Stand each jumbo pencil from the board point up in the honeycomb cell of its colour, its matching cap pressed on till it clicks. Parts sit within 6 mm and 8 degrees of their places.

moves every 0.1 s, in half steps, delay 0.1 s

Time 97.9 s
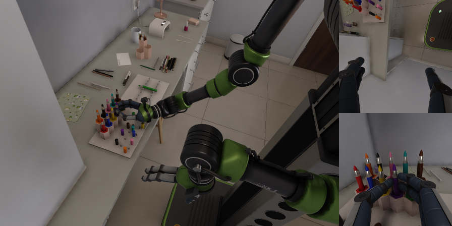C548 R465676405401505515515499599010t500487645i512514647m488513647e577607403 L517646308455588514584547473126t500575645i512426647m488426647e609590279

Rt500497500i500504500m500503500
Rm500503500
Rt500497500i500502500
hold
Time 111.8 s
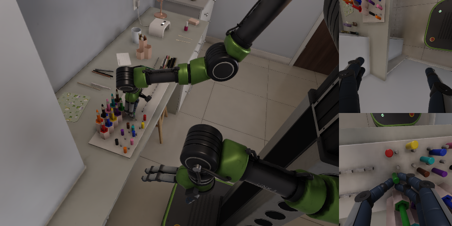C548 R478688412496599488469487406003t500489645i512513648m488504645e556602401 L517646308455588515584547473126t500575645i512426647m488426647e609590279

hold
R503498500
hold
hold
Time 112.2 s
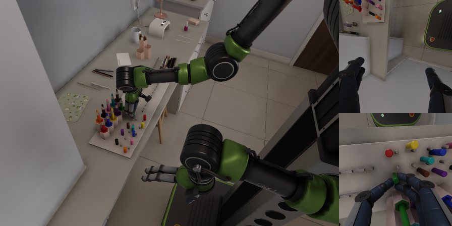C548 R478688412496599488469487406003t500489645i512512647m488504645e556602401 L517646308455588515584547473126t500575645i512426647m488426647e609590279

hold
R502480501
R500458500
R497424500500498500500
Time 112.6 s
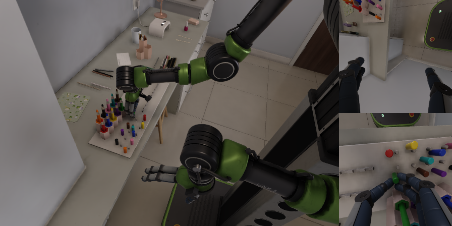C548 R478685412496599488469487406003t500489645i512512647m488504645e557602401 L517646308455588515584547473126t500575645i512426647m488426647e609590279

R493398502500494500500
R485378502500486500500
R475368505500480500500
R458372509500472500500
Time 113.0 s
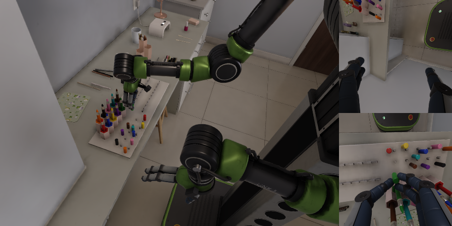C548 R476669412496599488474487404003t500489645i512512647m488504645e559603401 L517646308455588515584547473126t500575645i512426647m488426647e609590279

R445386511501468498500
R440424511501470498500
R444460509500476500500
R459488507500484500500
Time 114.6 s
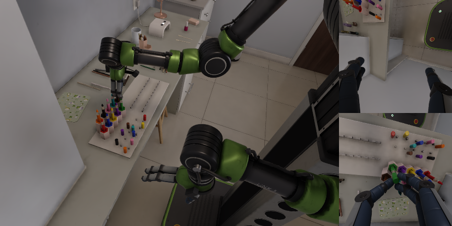C548 R464664414499599488493488401003t500488645i512512647m488504645e549599402 L517646308455588515584547473126t500575645i512426647m488426647e609590279

Rt500499500i500501500m500501500
Rt500498500i500502500m500503500
Rt500497499i500503499m500504500
Rt500496500i500504500m500505501
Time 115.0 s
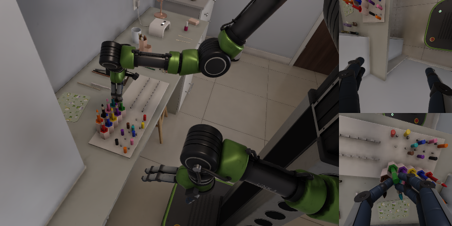C548 R464665414499599488493488401008t500486645i512515647m488507645e549599402 L517646308455588515584547473126t500575645i512426647m488426647e609590279

Rt500496500i500503500m500508501
Rt500498500i500501499m500507501
hold
Rm500503500
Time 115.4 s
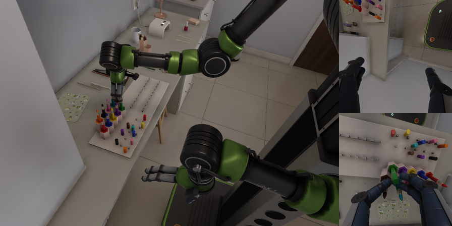C548 R464665414499599488493488401015t500483645i512516647m488514646e549599402 L517646308455588515584547473126t500575645i512426647m488426647e609590279

Rm500502500
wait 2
R508482499
R515468495503500500500t500498500i500502500m500502500
R525462477513504501500
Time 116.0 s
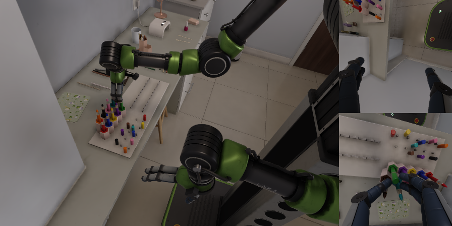C548 R464664414499599488493488401016t500483645i512517646m488516646e550599402 L517646308455588515584547473126t500575645i512426647m488426647e609590279

R534468452521508500500
R535494424523510501500t500499500
R530522404520512501500
R524552396504512501500
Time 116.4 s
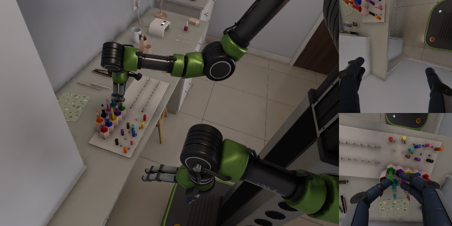C548 R469661405498600498489498401020t500481645i512518646m488518646e554601397 L517646308455588514584547473126t500575645i512426647m488426647e609590279

R514570398492512501500
R505582409480512501500
R498586424477510502500
R495578445482506500500
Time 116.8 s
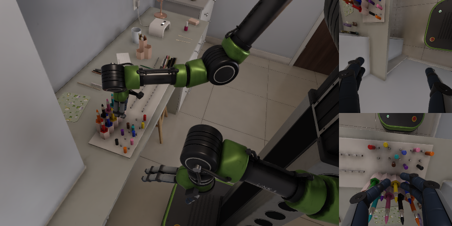C548 R470671392498600495483494402020t500481645i512518646m488518646e552600393 L517646308455588515584547473126t500575645i512426647m488426647e609590279

R492564464
R493542481494502500500
hold
hold
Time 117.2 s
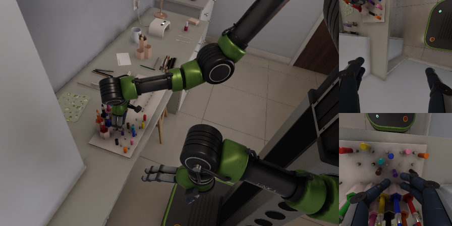C548 R469681386498599489481488403020t500481645i512518646m488518646e548598392 L517646308455588515584547473126t500575645i512426647m488426647e609590279

hold
R503500500
hold
R503502500
R501514498
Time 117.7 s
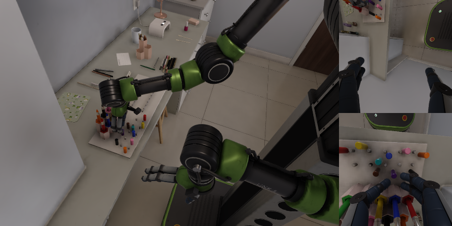C548 R469681386497599488481488403020t500481645i512518646m488518646e548598392 L517646308455588515584547473126t500575645i512426647m488426647e609590279

R501528498
R500534500
R502530501t500504500i500497500m500497500
R502520501i500496500m500496500
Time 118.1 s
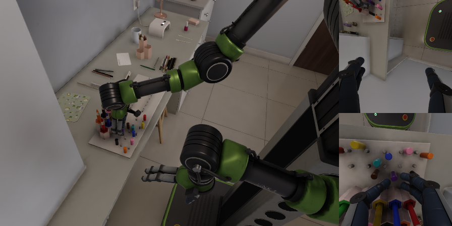C548 R469686385497599488481488403019t500482645i512518646m488517646e545596391 L517646308455588515584547473126t500575645i512426647m488426647e609590279

Rt500504500i500496500
Rt500504500i500496500m500496500
R503502500t500504500i500496500m500496500
Rt500504500i500496500m500496500
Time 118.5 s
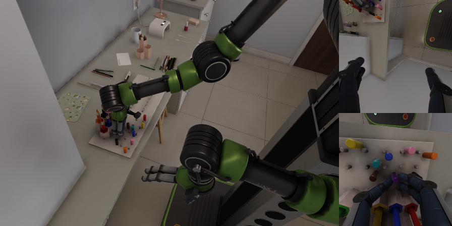C548 R469687386497599488481488403009t500487645i512514647m488512646e545596391 L517646308455588515584547473126t500575645i512426647m488426647e609590279

Rt500499500i500501500m500496500
Rt500499500i500501500m500496500
Rm500496500
Rm500496500
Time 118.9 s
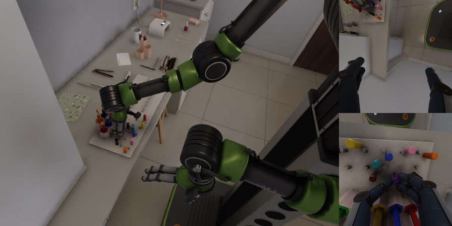C548 R469688385497599488481488403008t500486646i512514647m488508646e545596391 L517646308455588515584547473126t500575645i512426647m488426647e609590279

Rt500502500i500498500m500500499
R502496501t500504498i500497499m500499499
R502482501t500503499
R502464501t500503499i500497499
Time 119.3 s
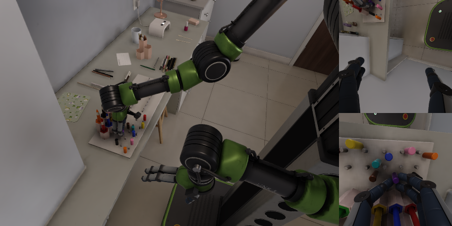C548 R469687386497599488481488403005t500488645i512514647m488506645e545596391 L517646308455588515584547473126t500575645i512426647m488426647e609590279

R500436506i500496499
R499414510500498500500
R494394519500496500500
R491384529498492499500
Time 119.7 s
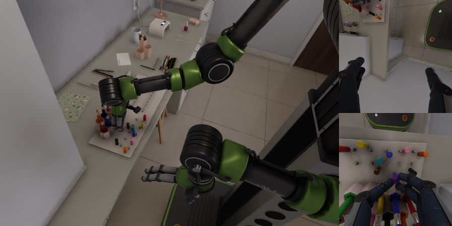C548 R468676387497599488482488402005t500488645i512513647m488506645e549598393 L517646308455588515584547473126t500575645i512426647m488426647e609590279

R485382545498490499500
R478386558500486500500t500503499i500496498m500499500
R474406573500486500500i500495498
R470430580500484500500t500504499m500498500
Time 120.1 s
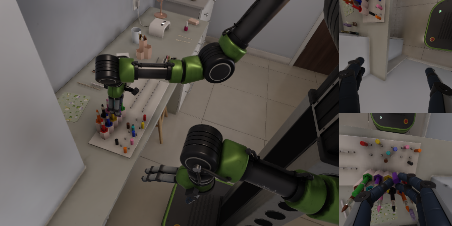C548 R465659394498599488488488402004t500488645i512513647m488505645e550599395 L517646308455588515584547473126t500575645i512426647m488426647e609590279

R474462575
R477488562i500495498
R486502541i500494498
hold
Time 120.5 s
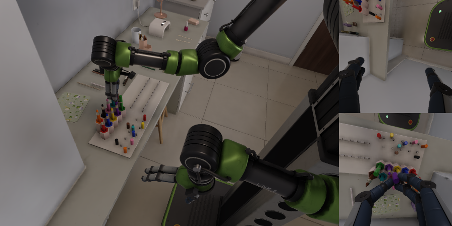C548 R461655405499599487492487401003t500489645i512513647m488504645e547598399 L517646308455588515584547473126t500575645i512426647m488426647e609590279

hold
R502500504502498501500
R502498501
hold
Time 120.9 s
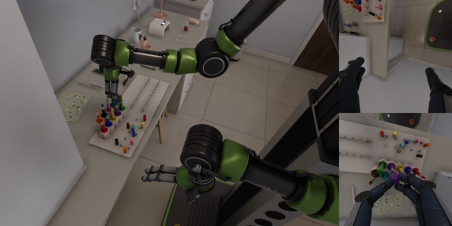C548 R461655406499599488493488401003t500489645i512513647m488504645e546598399 L517646308455588515584547473126t500575645i512426647m488426647e609590279

R502500501
R500510503
R500522506
R500536506
R500544503
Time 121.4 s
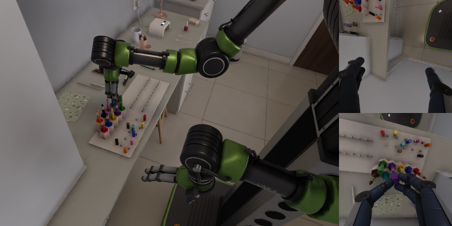C548 R461658406499599488493488401003t500489645i512513647m488504645e546597399 L517646308455588515584547473126t500575645i512426647m488426647e609590279

R502544501
R502538501t500503499i500495499
R502526501t500501500i500498500
Rt500499500i500501500m500501500
